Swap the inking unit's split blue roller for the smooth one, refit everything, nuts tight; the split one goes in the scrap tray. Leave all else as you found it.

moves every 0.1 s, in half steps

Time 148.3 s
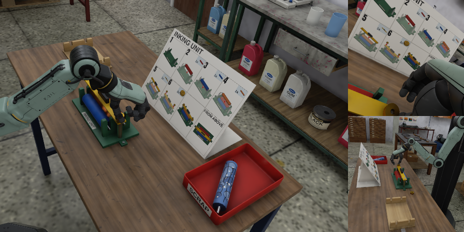C541 R482667437500600501592500538030t513532648i531581650m509582649r486548580e386655400

R476498507t501490502
R482498519t503494501
R490500527t504497501
R497500532t505501500
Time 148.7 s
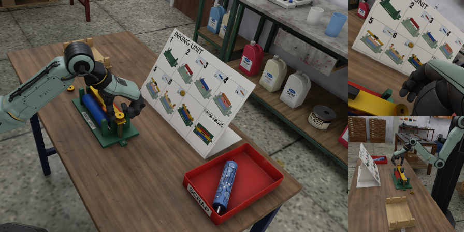C541 R478667441500600500592500538041t514522649i531581650m509582649r486548580e383655401

R506500532t506505500
R515500528t506508499
R523502519t505511499
R527502508t502513498
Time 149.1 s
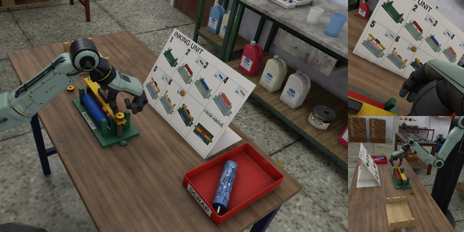C541 R481668446499600500592500538038t523525649i531581650m509582649r486548580e386654403

R526502491t500512498
R521502478t497509499
R512502470t494505499
R505500464t491501500
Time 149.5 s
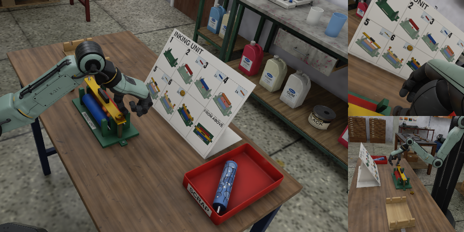C541 R485668443500600501592500538021t527541646i531581650m509582649r486548580e388654403

R496500462t489495501
R485502466t490489502
R476502477t493485503
R471500490t497482503
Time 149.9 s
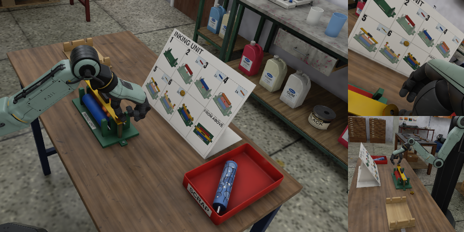C541 R482667437500600501592500538026t514536647i531581650m509582649r486548580e386655400

R474500507t500485503
R479500520t503490502
R488500520t504495501
Rt505499500
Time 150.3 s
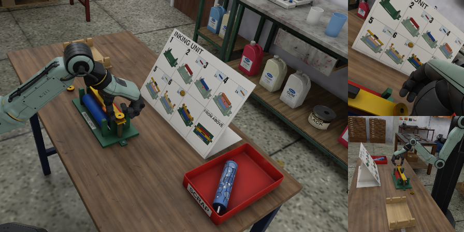C541 R478667440500600501592500538040t516522650i531581650m509582649r486548580e383655400

R500498502t504503500
Rt503505500
Rt503506500
R502500498t502507499
R502500500t502508499
